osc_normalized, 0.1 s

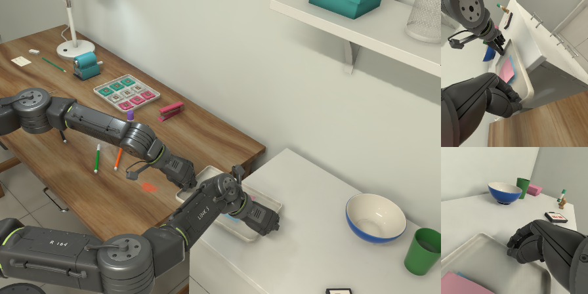R 625 -509 72, 46 10 -88, 26 -97 3, 0, tips 13 36 103, 21 47 104, 5 45 105, -8 36 47, -18 35 43. L 555 -271 74, 33 10 -94, -38 93 -3, 0, tips 13 -34 104, 18 -42 105, 4 -46 104, -10 -40 102, -23 -41 92. Camera -10 -873 919, 58 50 -64, 68 -73 6

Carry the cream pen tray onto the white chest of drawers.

[0.002, 0.002, -0.011, 0.000, 0.000, 0.000, 1.00, 0.000, 0.000, 0.000, 0.004, 0.004, 0.006, 0.000, 0.000, 0.000, 0.000, 0.000, 0.000, 0.000, 0.000, 0.000, -0.004, 0.001, -0.011, -0.003, -0.005, 0.000, 0.99, 0.000, 0.000, 0.000, 0.000, 0.000, 0.000, 0.000, 0.000, 0.000, 0.000, 0.000, 0.000, 0.000, 0.000, 0.000]
